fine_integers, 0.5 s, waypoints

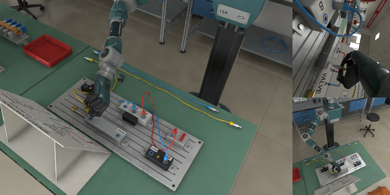R 749 -243 90, 80 -35 -49, 42 91 3, 2, tips 18 35 106, 19 59 108, 7 46 62, -10 43 56, -22 42 51. Base. Camera 1082 217 782, -56 -35 -75, -56 83 3
74867,-24341,9046,4655,20351,-2353,183,1755,3543,10618,1853,5885,10811,666,4566,6214,-998,4345,5557,-2181,4217,5067,0,0,0

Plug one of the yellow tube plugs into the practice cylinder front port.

74701,-24453,7846,4811,20244,-2062,0,1773,3978,10415,1921,5458,10601,668,4531,6151,-1025,4330,5490,-2204,4212,4985,-6,-35,1
